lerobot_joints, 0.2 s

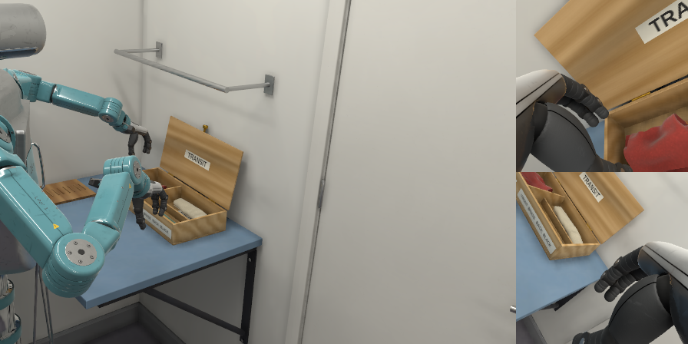R joints 44 45 -51 132 46 -66 22, 403 -86 1037, 12 13 -98, 66 73 18, 52, tips 15 13 124, 21 80 125, 4 80 125. L joints 24 80 -36 100 35 -57 76, 467 551 981, 11 5 -99, -74 -66 -11, 59, tips 15 -10 124, 21 -83 126, 4 -84 125. Torso joints 389. Base. Camera 191 -1362 1675, 34 87 -36, 94 -33 9
{"right_j1.pos": 44.4, "right_j2.pos": 45.2, "right_j3.pos": -51.2, "right_j4.pos": 131.6, "right_j5.pos": 46.4, "right_j6.pos": -66.2, "right_j7.pos": 22.3, "right_grip.pos": 54, "right_thumb_x.pos": 14.8, "right_thumb_y.pos": 13.1, "right_thumb_z.pos": 124.2, "right_index_x.pos": 21.2, "right_index_y.pos": 80.2, "right_index_z.pos": 125.4, "right_middle_x.pos": 3.7, "right_middle_y.pos": 80.0, "right_middle_z.pos": 125.4, "left_j1.pos": 24.0, "left_j2.pos": 79.7, "left_j3.pos": -35.5, "left_j4.pos": 100.3, "left_j5.pos": 34.8, "left_j6.pos": -57.3, "left_j7.pos": 76.5, "left_grip.pos": 61, "left_thumb_x.pos": 14.8, "left_thumb_y.pos": -9.8, "left_thumb_z.pos": 124.4, "left_index_x.pos": 21.2, "left_index_y.pos": -83.5, "left_index_z.pos": 125.5, "left_middle_x.pos": 4.2, "left_middle_y.pos": -83.7, "left_middle_z.pos": 124.9, "t1.pos": 389.2, "forward.pos": 0.0, "left.pos": 0.0, "turn_left.pos": 0.0}

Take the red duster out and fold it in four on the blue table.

{"right_j1.pos": 44.4, "right_j2.pos": 45.2, "right_j3.pos": -51.2, "right_j4.pos": 131.6, "right_j5.pos": 46.5, "right_j6.pos": -66.2, "right_j7.pos": 22.3, "right_grip.pos": 54, "right_thumb_x.pos": 14.9, "right_thumb_y.pos": 12.9, "right_thumb_z.pos": 124.2, "right_index_x.pos": 21.2, "right_index_y.pos": 80.0, "right_index_z.pos": 125.4, "right_middle_x.pos": 3.7, "right_middle_y.pos": 80.1, "right_middle_z.pos": 125.4, "left_j1.pos": 24.4, "left_j2.pos": 76.8, "left_j3.pos": -35.2, "left_j4.pos": 100.2, "left_j5.pos": 30.7, "left_j6.pos": -62.6, "left_j7.pos": 82.1, "left_grip.pos": 61, "left_thumb_x.pos": 14.9, "left_thumb_y.pos": -9.8, "left_thumb_z.pos": 124.4, "left_index_x.pos": 21.2, "left_index_y.pos": -83.7, "left_index_z.pos": 125.6, "left_middle_x.pos": 4.2, "left_middle_y.pos": -83.6, "left_middle_z.pos": 124.9, "t1.pos": 389.2, "forward.pos": 0.0, "left.pos": 0.0, "turn_left.pos": 0.0}
